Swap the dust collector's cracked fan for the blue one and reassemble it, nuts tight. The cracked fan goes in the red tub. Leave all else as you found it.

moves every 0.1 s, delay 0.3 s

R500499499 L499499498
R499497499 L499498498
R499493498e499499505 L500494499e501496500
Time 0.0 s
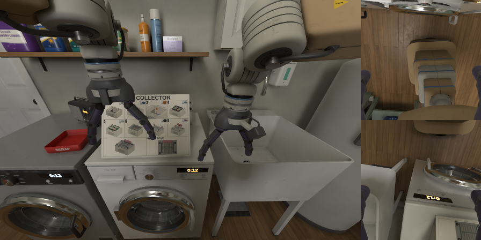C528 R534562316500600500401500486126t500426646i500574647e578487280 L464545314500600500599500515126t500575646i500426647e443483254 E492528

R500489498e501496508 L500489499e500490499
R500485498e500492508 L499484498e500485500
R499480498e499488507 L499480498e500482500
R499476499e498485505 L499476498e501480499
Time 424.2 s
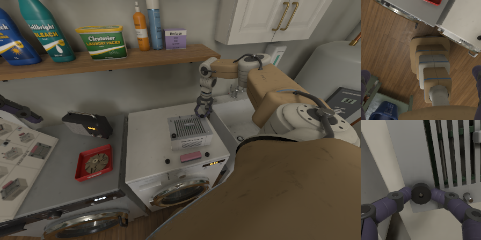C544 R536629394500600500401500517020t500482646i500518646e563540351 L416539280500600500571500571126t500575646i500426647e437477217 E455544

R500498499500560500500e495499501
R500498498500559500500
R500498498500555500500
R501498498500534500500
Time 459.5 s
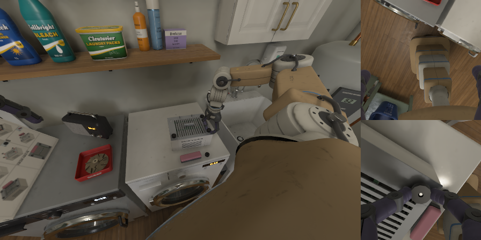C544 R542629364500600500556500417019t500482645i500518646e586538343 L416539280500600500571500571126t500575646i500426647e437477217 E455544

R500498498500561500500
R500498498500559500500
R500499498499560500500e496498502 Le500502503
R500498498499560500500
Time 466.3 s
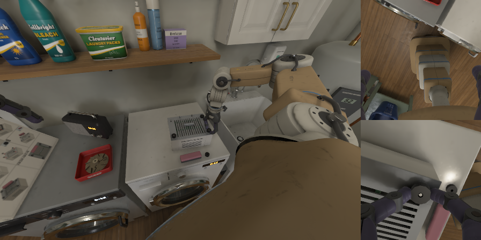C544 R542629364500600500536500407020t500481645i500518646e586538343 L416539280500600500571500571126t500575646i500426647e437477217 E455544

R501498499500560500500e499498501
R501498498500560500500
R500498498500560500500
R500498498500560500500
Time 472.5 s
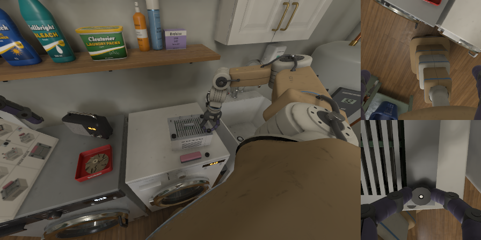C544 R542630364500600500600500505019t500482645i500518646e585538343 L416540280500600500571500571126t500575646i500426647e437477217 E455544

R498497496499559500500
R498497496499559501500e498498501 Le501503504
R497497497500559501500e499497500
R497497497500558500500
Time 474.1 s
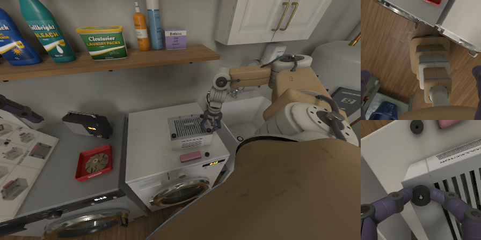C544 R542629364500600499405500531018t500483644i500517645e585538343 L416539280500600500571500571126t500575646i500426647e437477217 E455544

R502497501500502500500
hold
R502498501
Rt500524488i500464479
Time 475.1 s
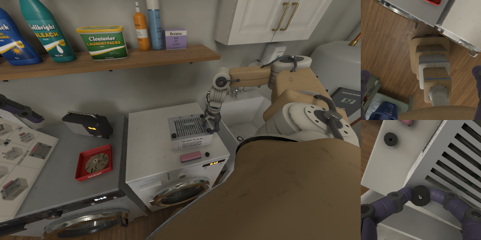C544 R542629364500600499433500575020t500481645i500518646e586539343 L416539280500600500571500571126t500575646i500426647e438477217 E455544

Rt500496501i500505501
hold
hold
R500496498
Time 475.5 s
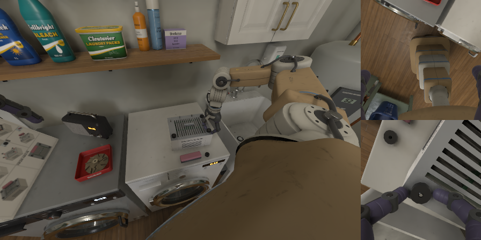C544 R542629364500600500434500575033t500474645i500524646e585539343 L416539280500600500571500571126t500575646i500426647e437477217 E455544

R500485498
R500475497500498500500
R499478492500484500500
R499488486500468500500
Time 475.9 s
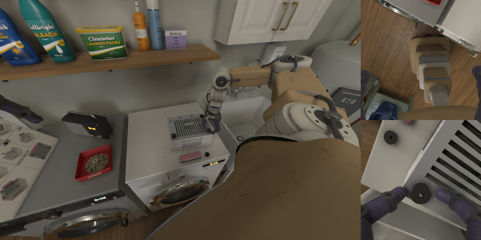C544 R542629364500600500433500575037t500473646i500527647e586539343 L416539280500600500571500571126t500575646i500426647e437477217 E455544

R499495482500459500500
R499499480500456500500
R498502478500454500500
R498504478500454499500
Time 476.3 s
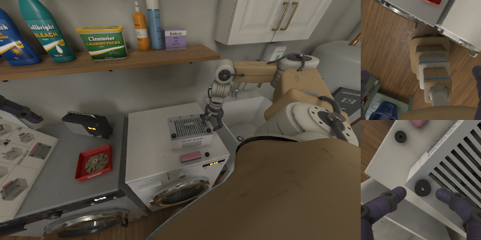C544 R542621361500600500418500557037t500473646i500527647e588538341 L416539280500600500571500571126t500575646i500426647e437477217 E455544

R498506479501454499500
R499509478500453500500
R499513478500454500500e500501501
R499517480500456500500e496500503 Le500503505
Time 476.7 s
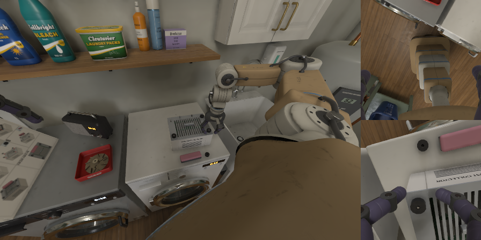C544 R541622353500600500400500494037t500473646i500527647e589538341 L416539280500600500571500571126t500575646i500426647e437477217 E455544

R499523483500460500500
R499529486500465500500
R499530491500479500500
R500530496
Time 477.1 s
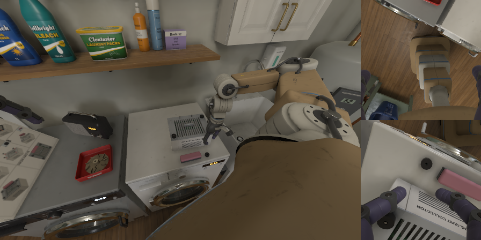C544 R540629344500600501427501432037t500473646i500527647e588539341 L416539280500600500571500571126t500575646i500426647e437477217 E455544

R501524498
R500516499
R500508499
hold
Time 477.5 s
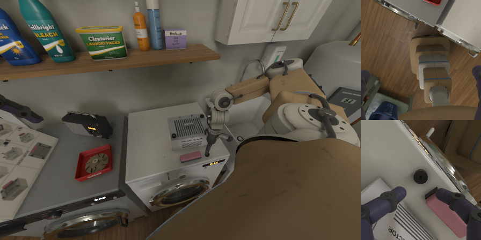C544 R540642341501600501454501411037t500473646i500527647e584542344 L416539280500600500571500571126t500575646i500426647e437477217 E455544

hold
R500498498
R500500498
R500508498
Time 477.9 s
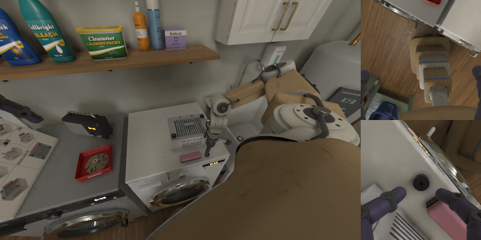C544 R540647341500600501453501412037t500473646i500527647e582544344 L416539280500600500571500571126t500575646i500426647e437477217 E455544

R499517499
R499519499
R500516499
R501508498
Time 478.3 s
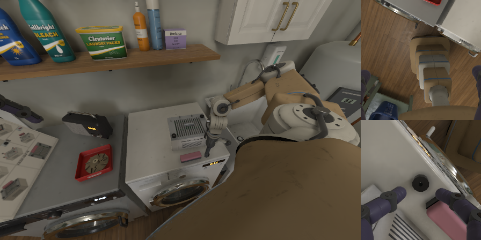C544 R540649341500600501453501412037t500473646i500527647e582545345 L416539280500600500571500571126t500575646i500426647e437477217 E455544

R500501498
hold
hold
R500498499499500500500t500505500i500495500
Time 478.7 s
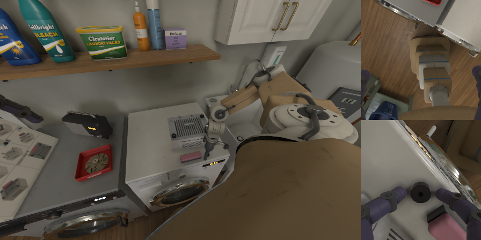C544 R540656341500600501453501412037t500473646i500527647e579547346 L416539280500600500571500571126t500575646i500426647e437477217 E455544

hold
Ri500495500
Rt500505500i500495500
Rt500505500i500495500
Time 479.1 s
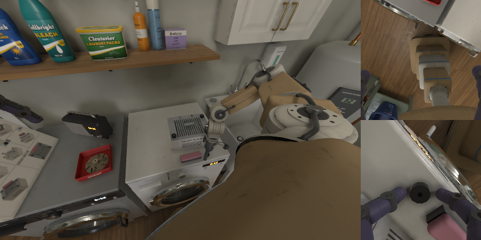C544 R540656341500600500453500412035t500474646i500526647e579547346 L416539280500600500571500571126t500575646i500426647e437477217 E455544

Ri500495500
Rt500501500i500498499
Rt500505498i500491497
Rt500510496i500484494
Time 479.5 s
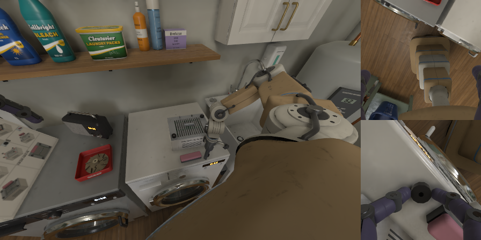C544 R540656341500600500453500412023t500480646i500520647e579547346 L416539280500600500571500571126t500575646i500426647e437477217 E455544

Rt500513495i500480492
hold
Rt500513495
hold
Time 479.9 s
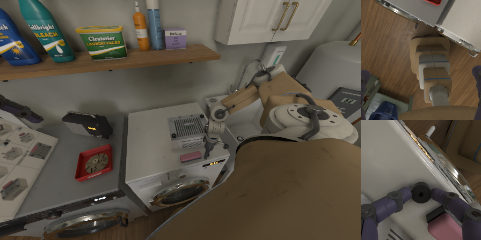C544 R540656341500600500453500412021t500481646i500519646e579547346 L416539280500600500571500571126t500575646i500426647e437477217 E455544

hold
R500490499
R500481499
R500477498
R500476498
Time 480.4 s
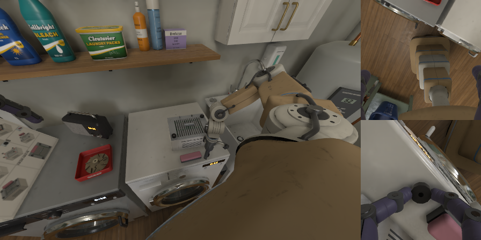C544 R540656341500600500453500412019t500482646i500518646e579547346 L416539280500600500571500571126t500575646i500426647e437477217 E455544

R500475498
R500474499
R500476499
R499475499500498500500
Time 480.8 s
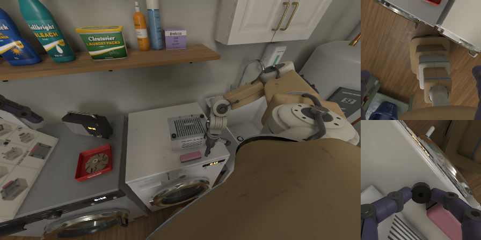C544 R540648341500600500453500412019t500482646i500518646e583544344 L416539280500600500571500571126t500575646i500426647e437477217 E455544

R494467503500489500500
R488460508500479499500
R479458515500465499500
R470461521500454499500e473480514
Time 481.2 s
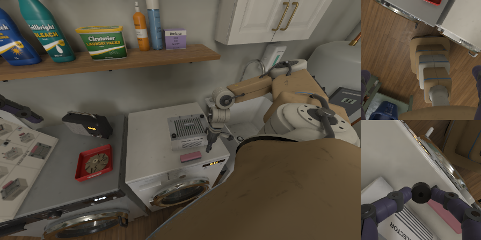C544 R540637341499600500454500411019t500482646i500518646e587541342 L416539280500600500571500571126t500575646i500426647e437477217 E455544

R464467525500448500500e465473515
R463474527501447500500e461469512
R463481528501446500500e459474510
R465486527501448500500
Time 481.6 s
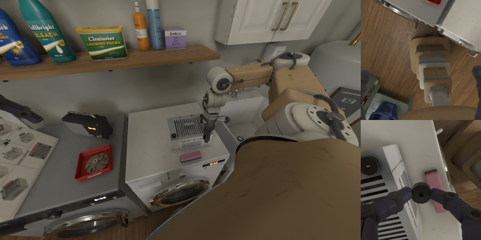C544 R532621348500600500500500400019t500482646i500518646e581536345 L416539280500600500571500571126t500575646i500426647e437477217 E455544

R463490527501447500500
R463494527501447500500
R463497528501446500500
R464499527501446501500
